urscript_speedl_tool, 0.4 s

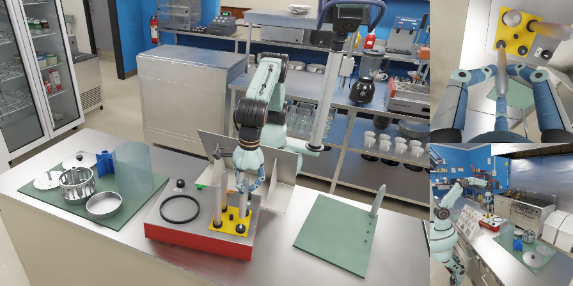R 110 581 731, 0 100 0, 51 0 86, 18, tips 0 -16 146, 14 9 146, -16 9 146. Base. Camera 852, 2 50 86, 100 -3 0

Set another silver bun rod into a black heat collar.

speedl(in_tool([0.001, -0.001, 0.050, 0.00, 0.00, 0.00]), a=5)
rq_move(250)
set_thumb([0.000, 0.000, 0.000])
set_index([0.000, 0.000, 0.000])
set_middle([0.000, 0.000, 0.000])
set_base([0.000, 0.000, 0.000])
